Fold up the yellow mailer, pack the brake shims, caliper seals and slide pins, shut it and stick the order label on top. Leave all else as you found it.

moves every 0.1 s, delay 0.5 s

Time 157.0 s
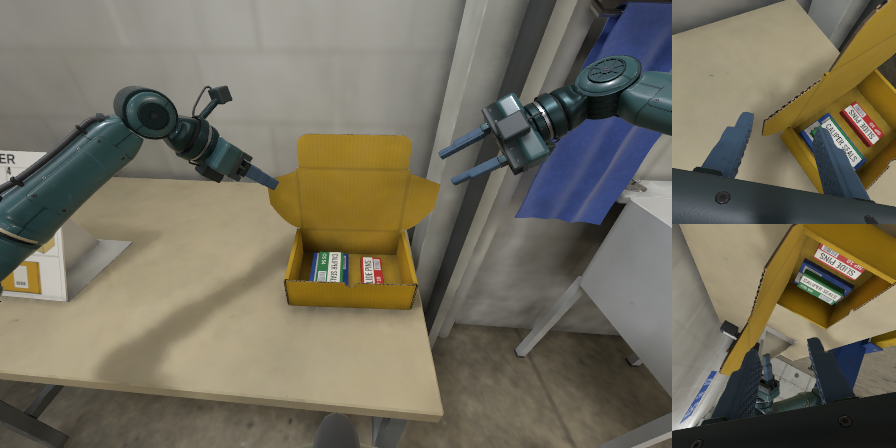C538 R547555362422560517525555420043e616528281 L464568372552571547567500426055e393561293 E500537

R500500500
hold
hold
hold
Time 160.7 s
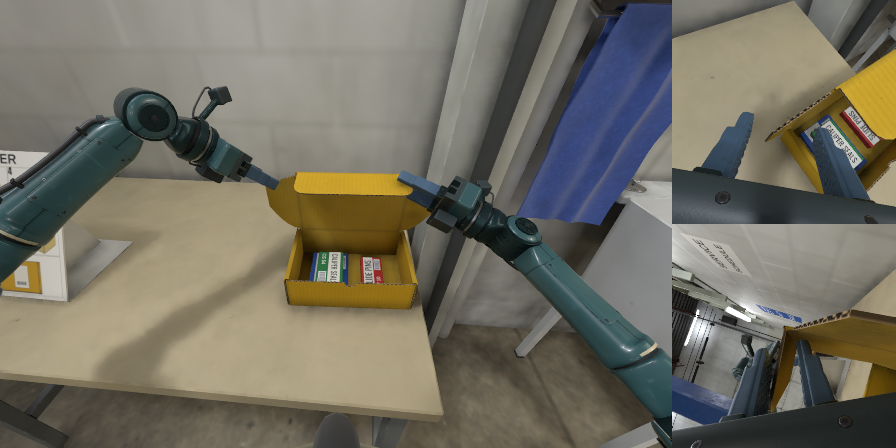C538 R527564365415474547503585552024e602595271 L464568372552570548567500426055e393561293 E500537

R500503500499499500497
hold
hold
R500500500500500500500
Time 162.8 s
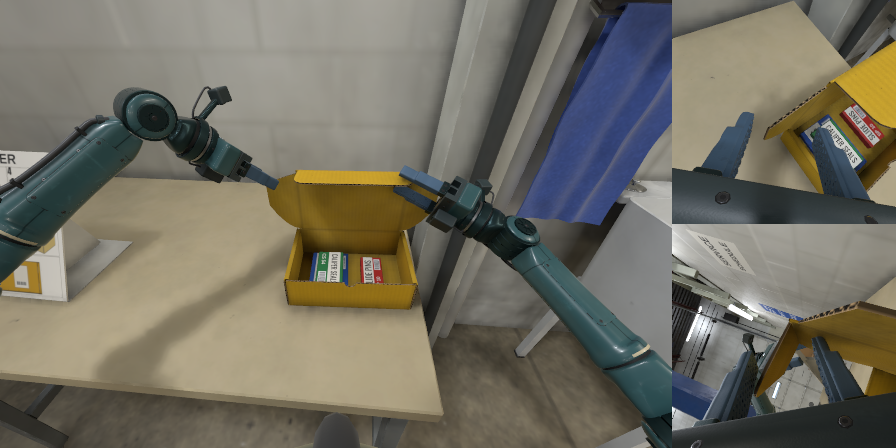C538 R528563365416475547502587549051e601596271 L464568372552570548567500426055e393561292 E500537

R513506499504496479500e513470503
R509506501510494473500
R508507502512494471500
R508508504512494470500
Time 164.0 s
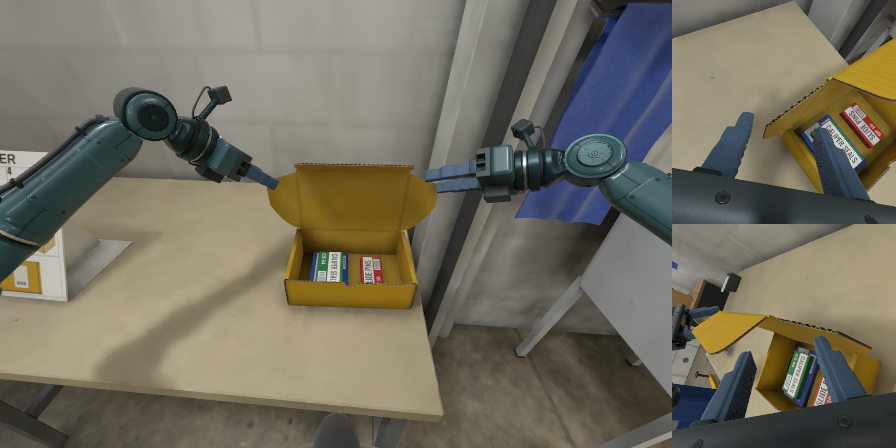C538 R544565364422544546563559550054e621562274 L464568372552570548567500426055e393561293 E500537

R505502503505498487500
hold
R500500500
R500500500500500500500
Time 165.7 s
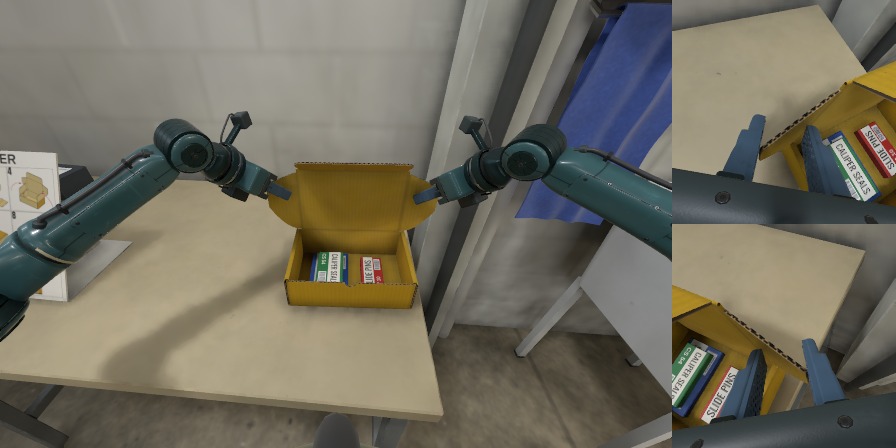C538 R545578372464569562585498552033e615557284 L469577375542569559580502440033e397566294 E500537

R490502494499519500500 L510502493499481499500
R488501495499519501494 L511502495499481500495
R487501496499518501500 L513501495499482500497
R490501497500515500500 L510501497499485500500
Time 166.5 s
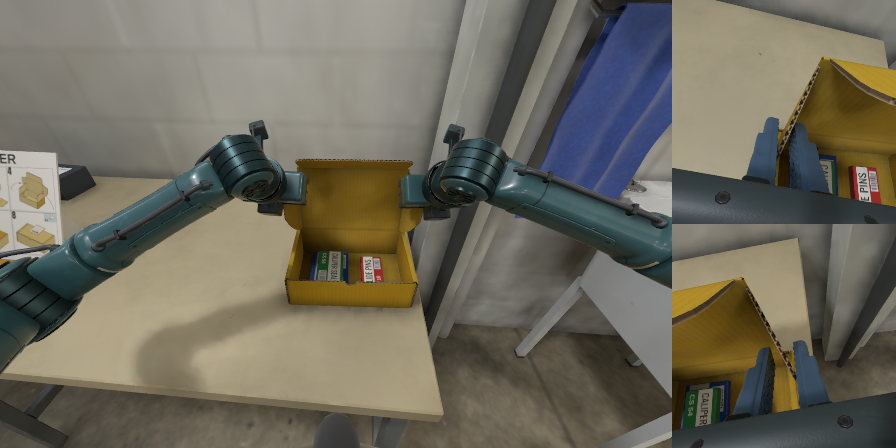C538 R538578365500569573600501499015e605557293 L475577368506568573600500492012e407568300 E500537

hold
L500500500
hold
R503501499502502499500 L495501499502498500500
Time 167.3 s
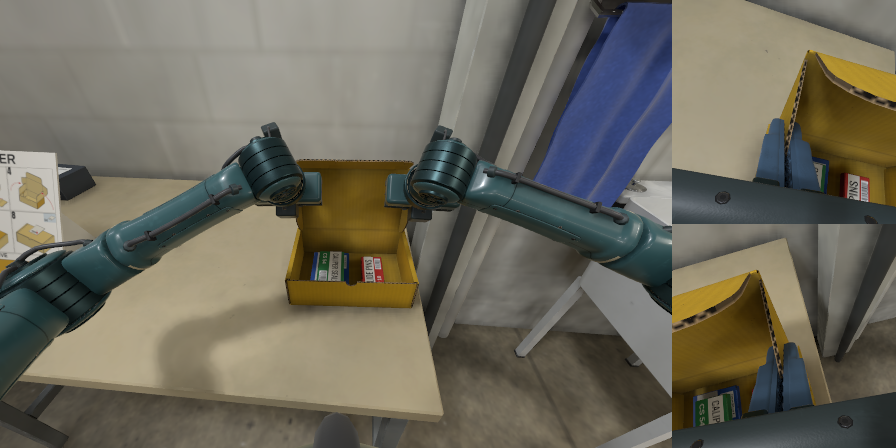C538 R535578365507569572599501490003e599558298 L479577367499568573600500501002e414568303 E500537

R500509488517501499500 L498509488516499499500
R501510488517501499500 L498510489516499499500
R501511489516501500500e503514492 L498511489516499499500
R501512490516501500500e501513493 L498511490516499499500
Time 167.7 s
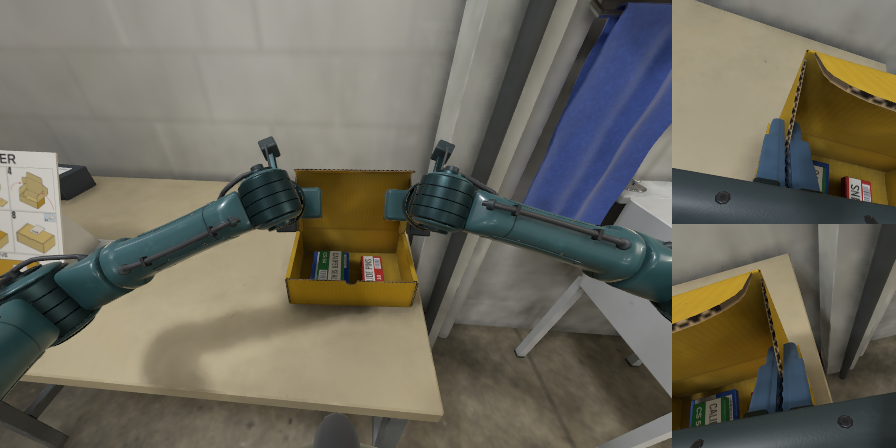C538 R534579361508557582599501489002e601560296 L479579364498556583600499502002e411571301 E500537

R501512490516501499500 L498512490516499498500
R501513491516501499500 L498512491516499498500
R501514492516501500500 L498513492516499498500e498513489
R501512493514501500500 L498512494513499499500
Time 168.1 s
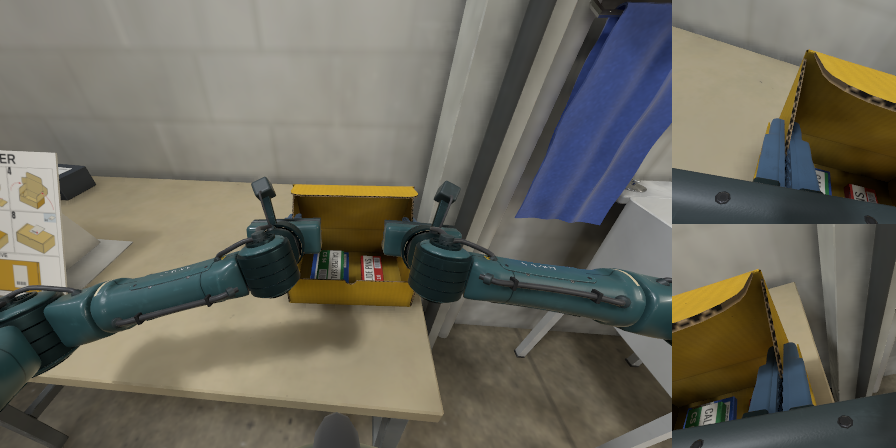C538 R534583356509534594599503490002e603567292 L479583358499534594600498501002e407578295 E500537

L498506497507499499500
L498502499
R502501500500501501500
hold
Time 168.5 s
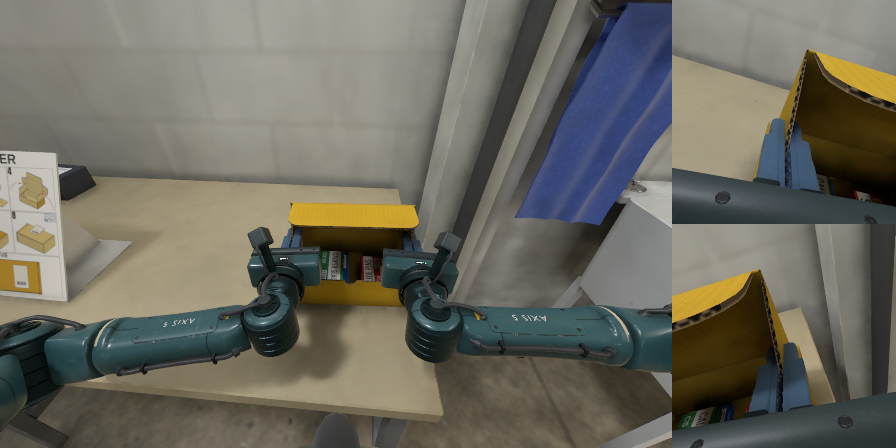C538 R534588352508510599600505491002e603573289 L479588354500509600600496501002e404585289 E500537

hold
R502500501500501500510
R503499502500500499520
R503497503500499499500
R501497499499499499500
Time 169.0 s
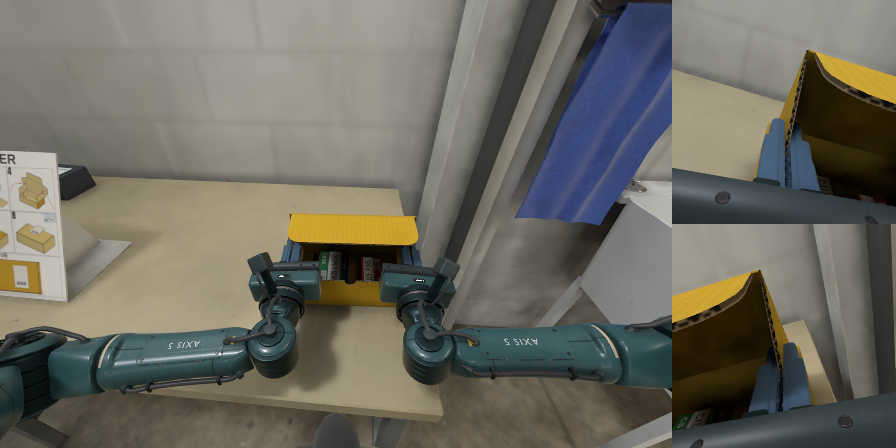C538 R533590350508500600600505492002e603577287 L479590352500499600600496500002e404587287 E500537

R500498485499498498500
R500500471500498498500e507501493
R503500469500499498500e508500493
R507499476498499497500
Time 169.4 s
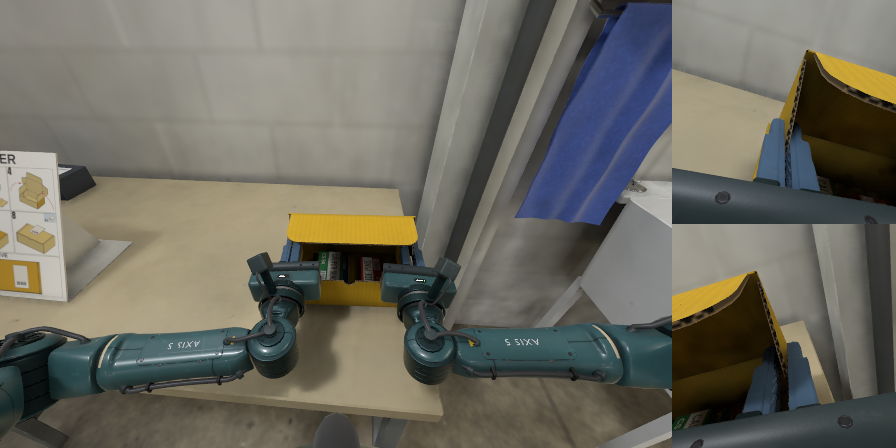C538 R534590350508500600600504492013e603577287 L478590353499499600600496501002e404587287 E500537

R517496489493499495500
R526493500488499492506
R524487509483496490500
R516483512479494489511
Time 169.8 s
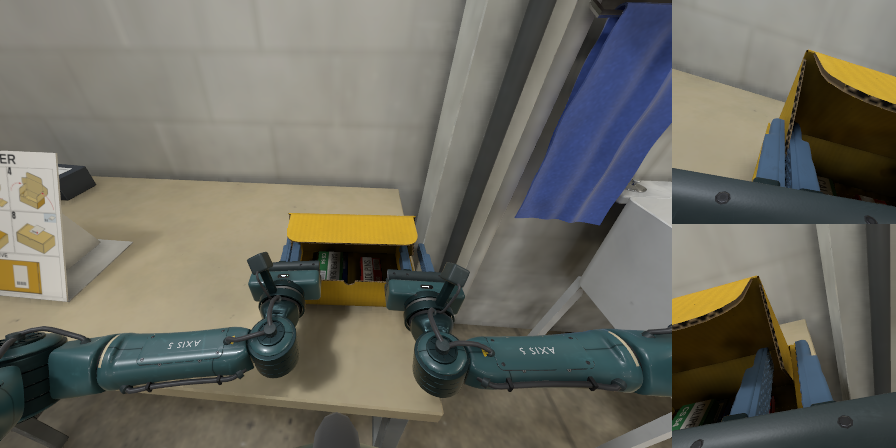C538 R534589344505500600600502495022e606577285 L478590353499499600600496501002e404587287 E500537

R509479513477492489500e515457495
R504479513476491489506e509458500
R499478511475489489500
R494479508474488489506
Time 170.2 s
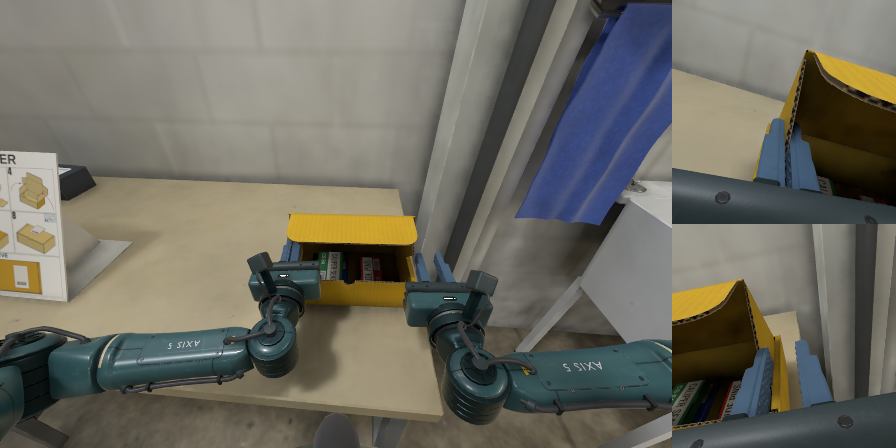C538 R541588338504510599600494496024e613571279 L478590353499499600600496501002e404587287 E500537

R489481504476483490500
R485485501479478491505
R483488499482476492500
R480488497482475492505
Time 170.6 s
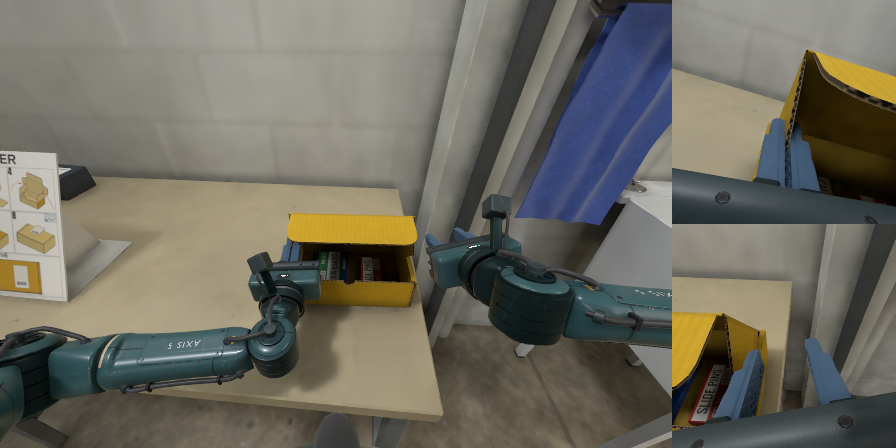C538 R546579344498541591597478512041e621553277 L478590353499499600600496501002e404587287 E500537

R479489496482475492500
R478491495482475492506
R474493496482476494500
R469495498481476496506
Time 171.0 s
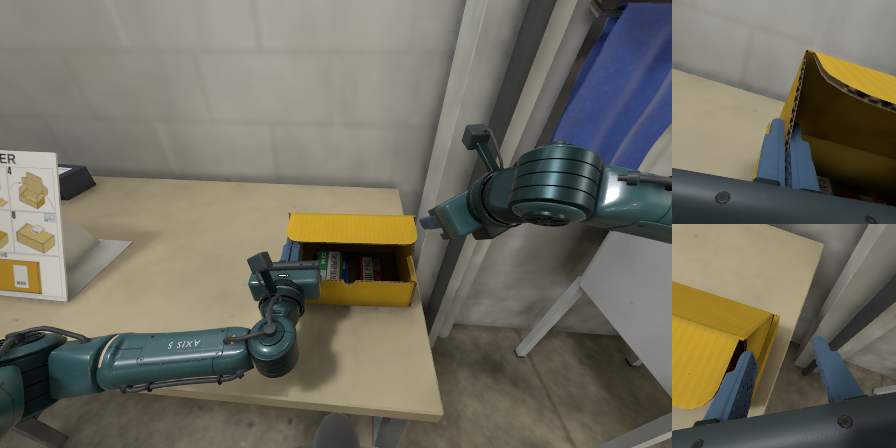C538 R543571347487570570586472543052e619542280 L478590353499499600600496501002e404587287 E500537

R461499501480476497500e457493532
R455504503480477499506e448496533
R453507504480479500500e441500531
R457509504481480501500e439504526
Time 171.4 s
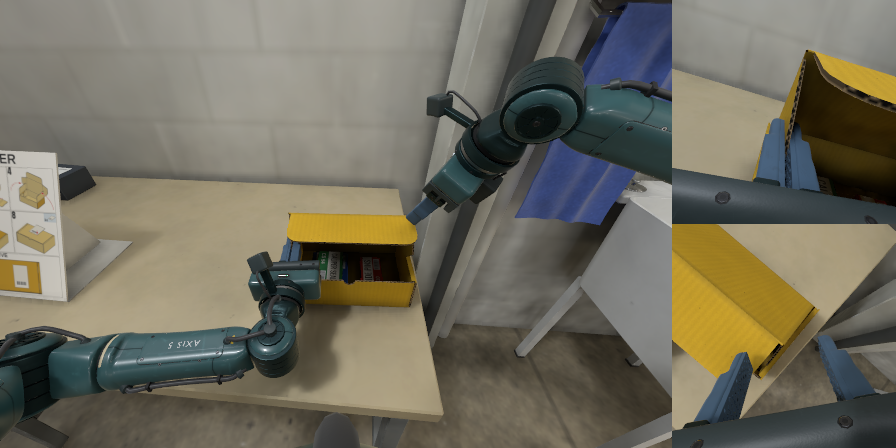C538 R534566346476588542560480577063e612536288 L478590353499499600600496501002e404587287 E500537

R467512503486485501500
R479517502492491501500
R490521501497496500500
R496524500501499500500
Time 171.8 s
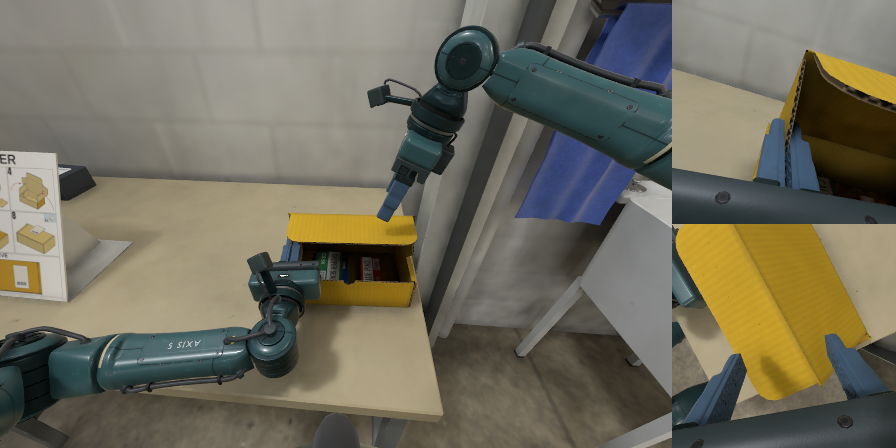C538 R518565346471596504528504596075e593533302 L478590353499499600600496501002e404587287 E500537

R499518499
R501507500
hold
hold
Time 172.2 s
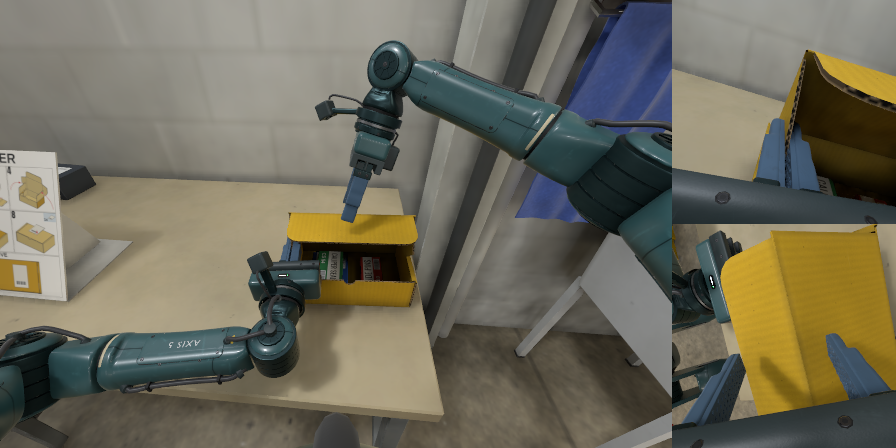C538 R503570347473593477506526596075e572536310 L478590353499499600600496501002e404587287 E500537

L500499501499500500510
R501503500499500499500 L500498502499501501520
L500498502499502501500
R500502500 L500498499499502501500
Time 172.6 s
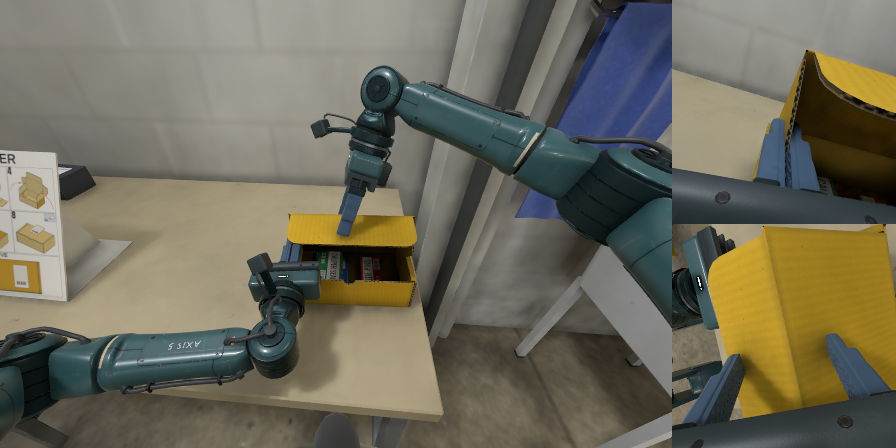C538 R502576346473594478505524597075e573539310 L478590353499499600600496501002e404587287 E500537

L498499484500501502500
L497500470500501502500e490501492
L494501469499502502500
L490499478498502503500
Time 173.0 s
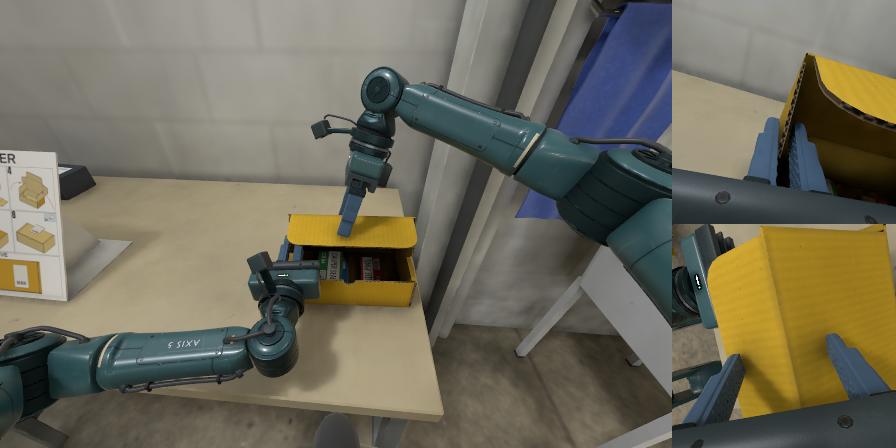C538 R502577346473594478505525597075e573539310 L478590353500499600600496500015e404587287 E500537

L481498491494501506500
L473498504489501510497
L474498516484504512500
R500502500501500500500 L480498523480507513497e475460500
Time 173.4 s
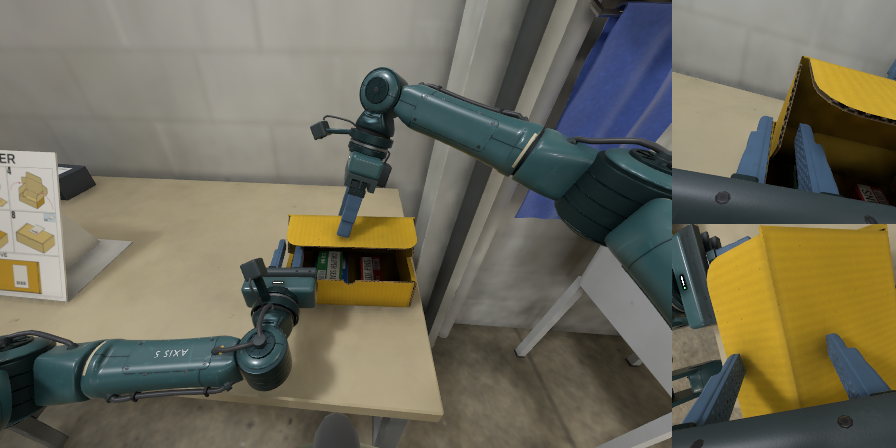C538 R502577346473594477505525597075e572539310 L478589346502500600600499498022e401587285 E500537

R500506498504500500500 L486499528477510514500e482456505
R500510496508500500500 L490500530475511514496
R500512495511500500500 L494501531475513514500
R500512496511501499500 L498501530476515513500
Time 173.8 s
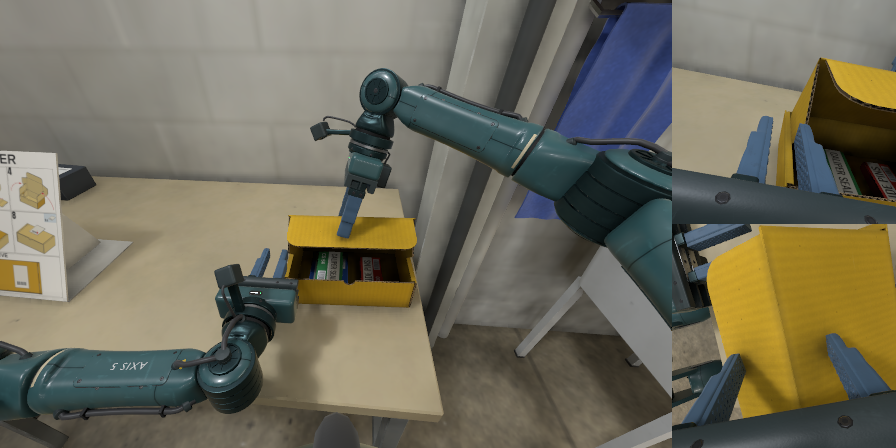C538 R502577346473594477505525597075e572539310 L470589342504509599600508495019e392582281 E500537

R500512496511501499500 L503501528480520511500
R500511496510500500500 L508501526484525508496
R500508497506500500500 L510501526486528507500
L511501525486528507500
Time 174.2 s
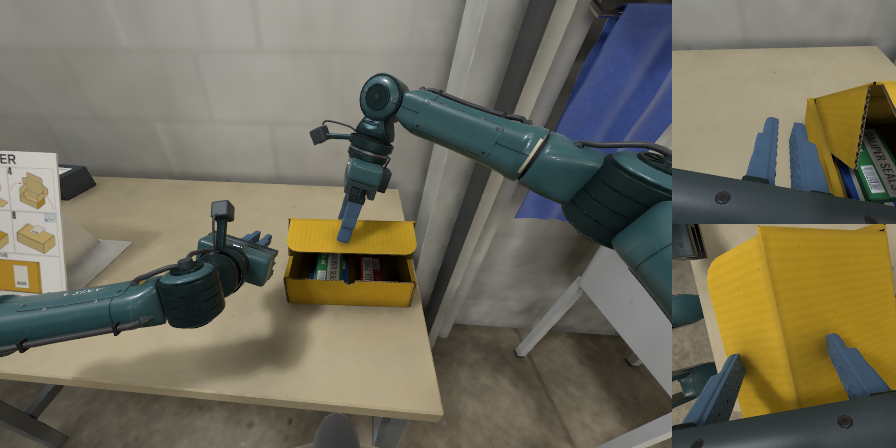C538 R502579345474595483504519598075e575540309 L463588354511542590594524477012e384565283 E500537

L513502523487528507500
L515503521487528508494
L519504519489526507500
L525506517491525506500
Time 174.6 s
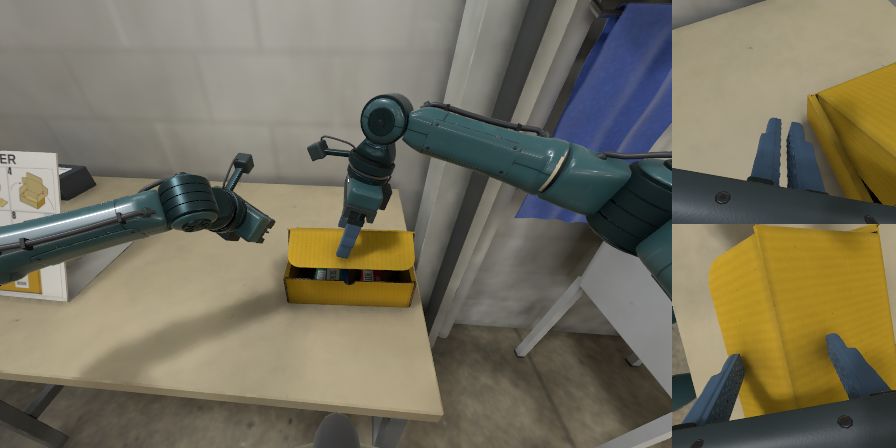C538 R502584343474597499505502600075e581541308 L463589366525569568578527444006e387553288 E500537

L535510513495521505500
L544513509499518504500
L546516505500515503500
L542518502500513503500
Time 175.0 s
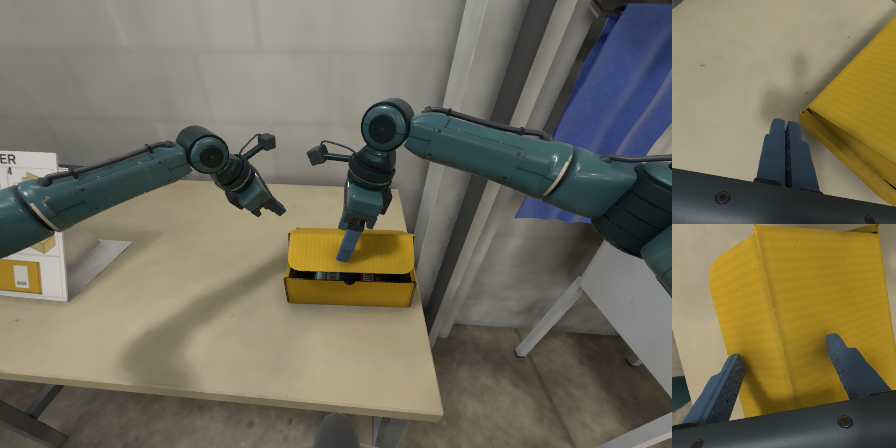C538 R502584343474597501505500600075e582542307 L469589377539584538546519413000e399549299 E500537

L531523499497509502500
R501501500501500500494 L521526496493505501500
R501504500508500499500e507495497 L512522492493503500500
R501508501515500499488 L508515490495502500500e508504499
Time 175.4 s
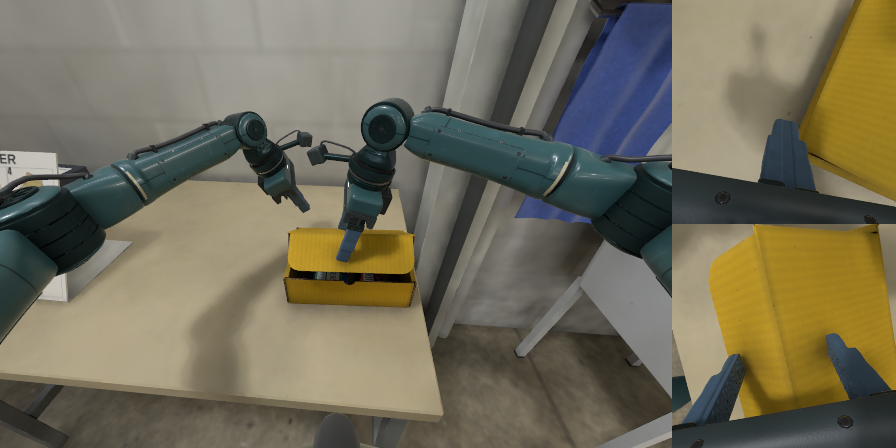C538 R502584343474597501505500600075e582542307 L483593382542589516514512402000e421549309 E500537

R500508502518500499500 L503508493
R500507503518500499490
R500506505519500499492
R501506506519500499490
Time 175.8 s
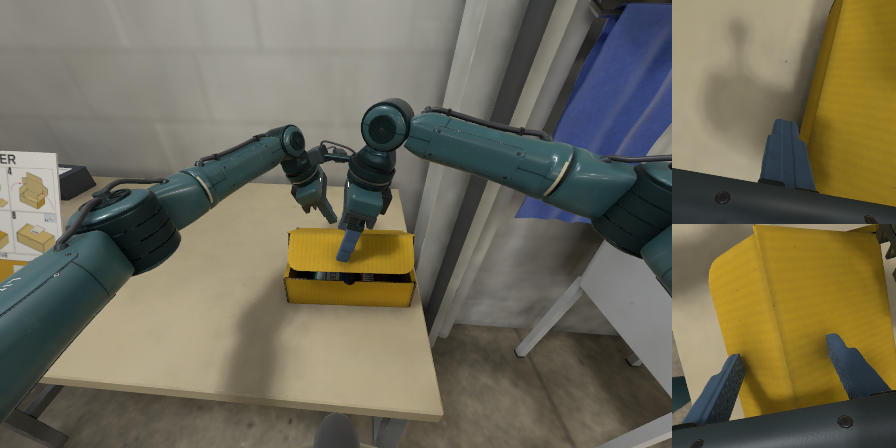C538 R502585343474597502505499600075e582542307 L498603381541591505499506400000e441552312 E500537

R501506506519501499492
R501508505518501499500
R501510502514501499500
R501511499510500499500
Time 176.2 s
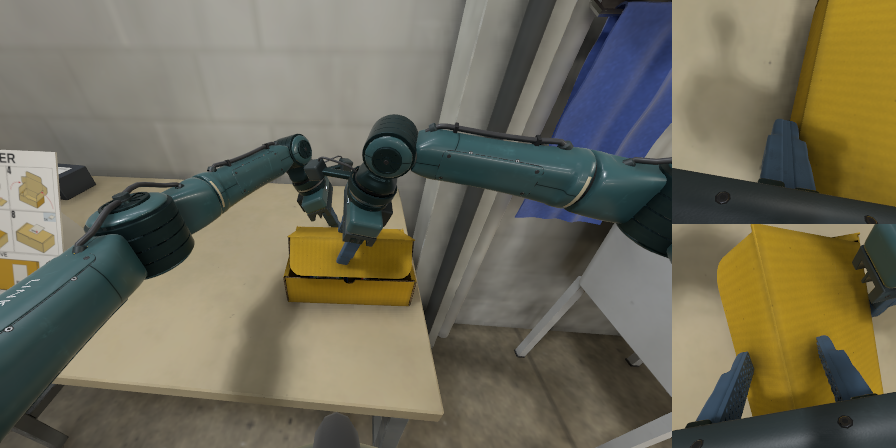C538 R502587344475593525504475597055e587540306 L500606379541591500497502400000e443553312 E500537

R501513498508500499500
R501512498506501500500
R500508500503501500503
hold
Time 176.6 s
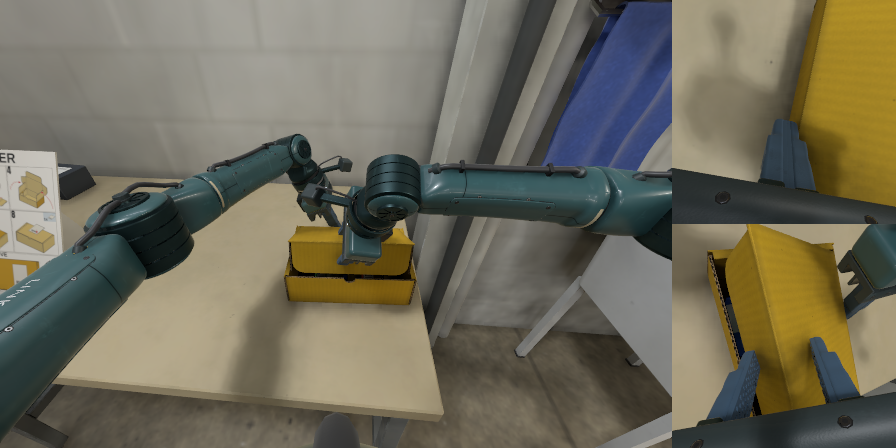C538 R502589345476583550504449586048e589541305 L500606379541591501497502400000e443553312 E500537

hold
hold
hold
hold
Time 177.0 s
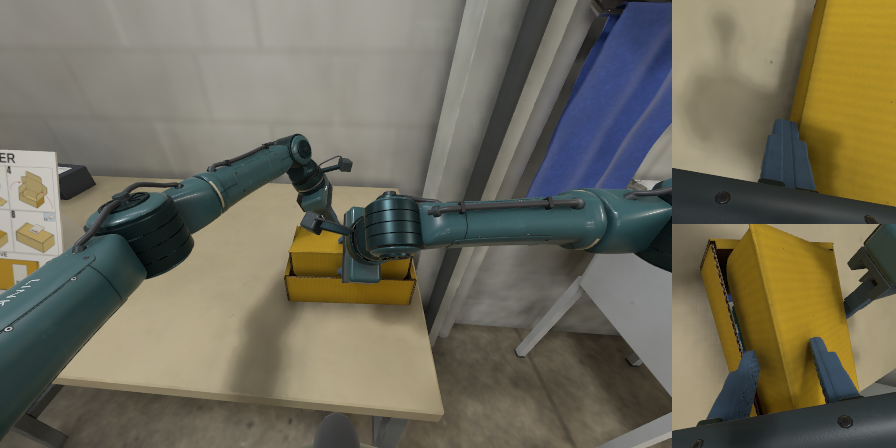C538 R502594343476577560504439580047e590544304 L500606379541591501497502400000e443553312 E500537

R500502500492500500511 L493484501
R500503498485500501523 L485468502501500500510
R500502497484500501500 L478468499504498501508
R500501496487499501500 L474480492507496503500
R499501497488499500507 L472486490510495504504
R500506495487500500500 L467483488512494504500
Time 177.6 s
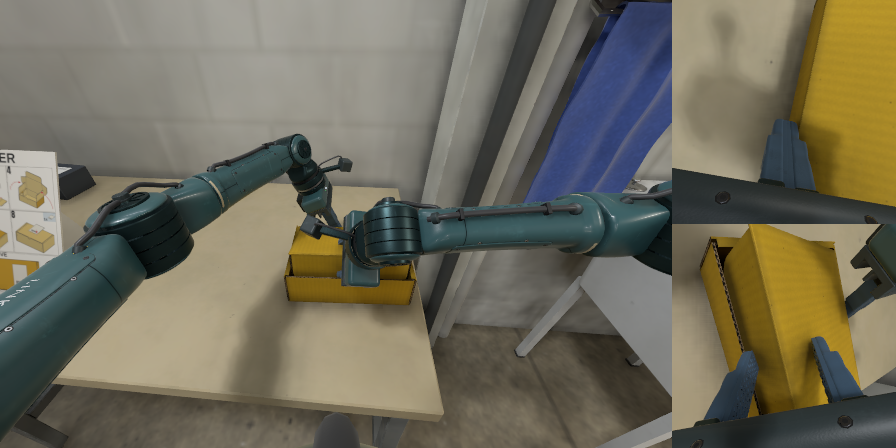C538 R502594343477576560504439579051e590545304 L500606379541591501497502400000e443553312 E500537

R500514492485500501500 L460479485514493504510e442487480
R500521491485500501500 L455476483516492505500e441484473
R500522494488500500500 L455475482516492505504e447485470
R500518496492500500500 L454477481516492505500
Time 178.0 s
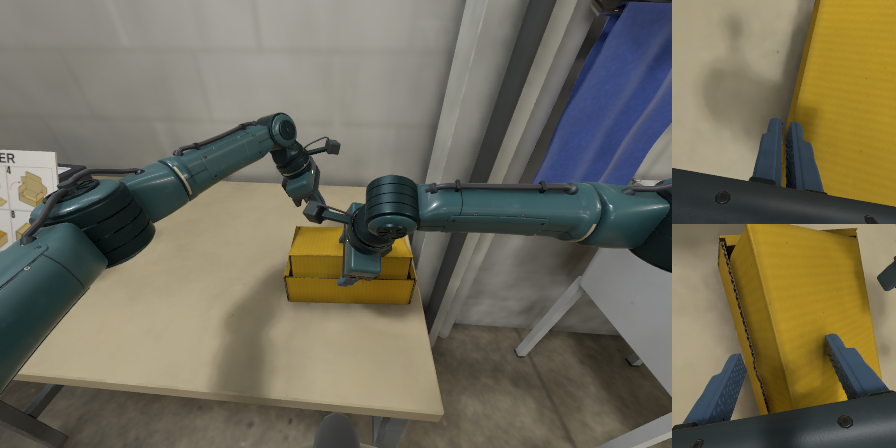C538 R502595342475587543504457590074e589544304 L491595378539592507500508400006e429548311 E500537

R500509498497500500494 L453478481516492505500
R501498500498501499500 L452483479514494505500
R502483501497502499492 L451487477512496505504
R505472509496509500500 L452489476512497504500
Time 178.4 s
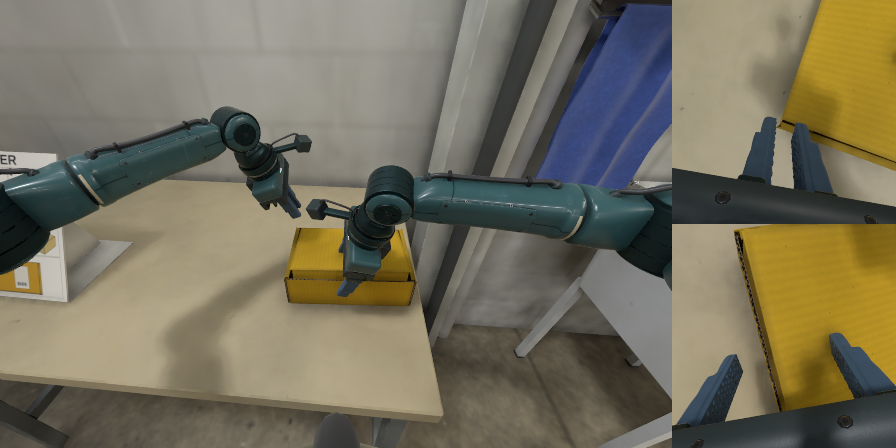C538 R502601340475594524504476597081e588547305 L474587372531590531509529405016e404544302 E500537

R509470518494519500495 L452491474512497504500
R512474524492525499500e492483503 L452494474511497504500
R513476526491526499495e488481504 L452494475511497504504
R514476526491526499500e489485503 L452493474511497503500
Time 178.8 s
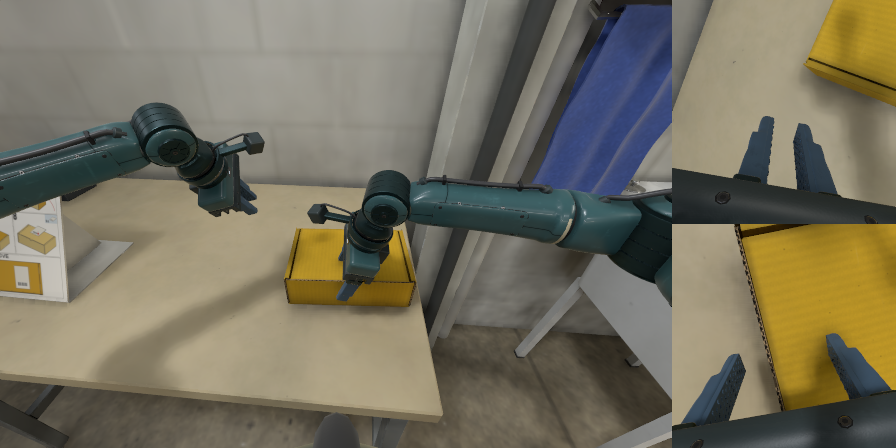C538 R502604339475595519505481598075e588548305 L454577364520581555517552416020e385541287 E500537

R514476525492526499500 L452493474511497503500
R522481514494522499500 L451493474511497503500
R534490496497515499496 L452493474511497504504
R543494484500510500500 L453492473512497504500e505502434
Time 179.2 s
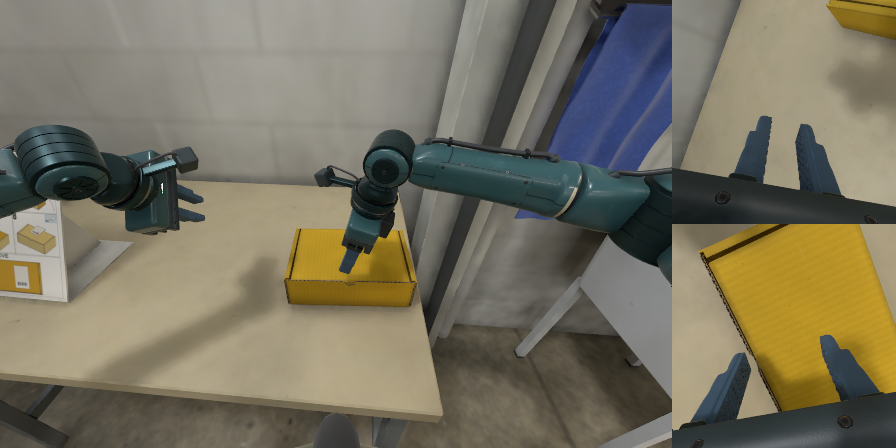C538 R506592346480597517528489595065e586542306 L433573352512571569517567428024e370543265 E500537

R545495480501508500500 L452492473512497503500e510503435
R544496479500507500500 L464494480508497502500e510502454
R544496479499508500496 L483498491e507502481
R545497480499508500500 Le501501497
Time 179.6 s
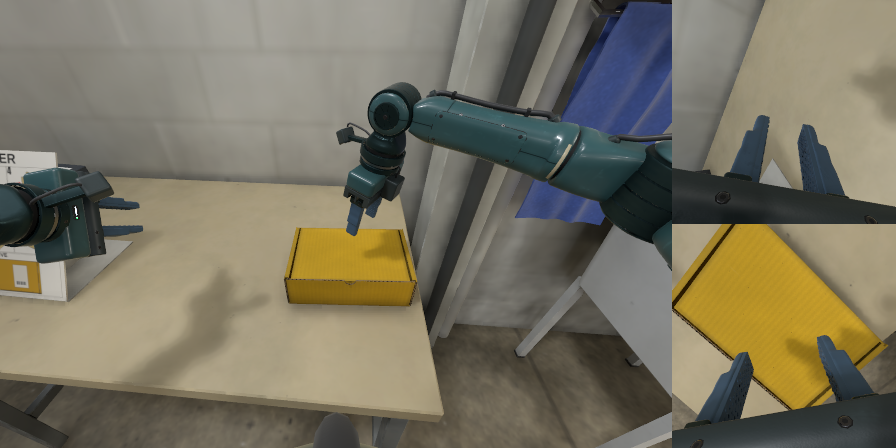C538 R513582355487598511561499579060e583536307 L412569341506559581516579441028e364544236 E500537

R544496481500508500500 L500500501500500500500
R543496480500508500500
R544496480499508499500
R533497485499506499500
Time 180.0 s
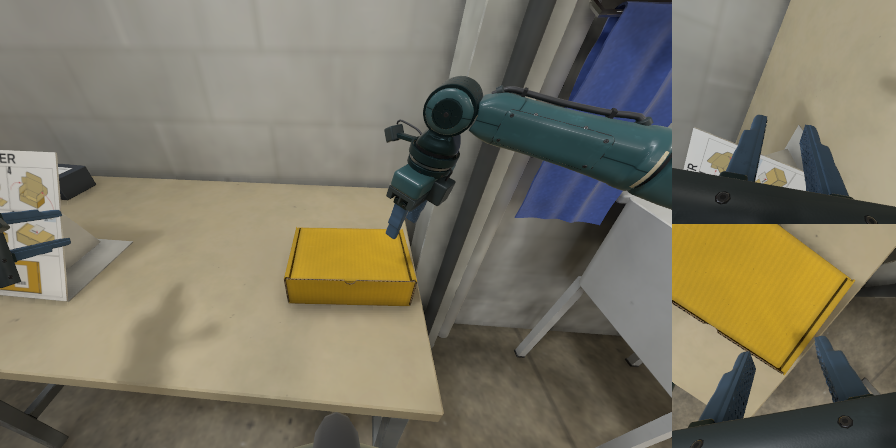C538 R532579348488598513571499570056e600536298 L393566330499546589514588455032e368544211 E500537

R515499493
hold
hold
hold
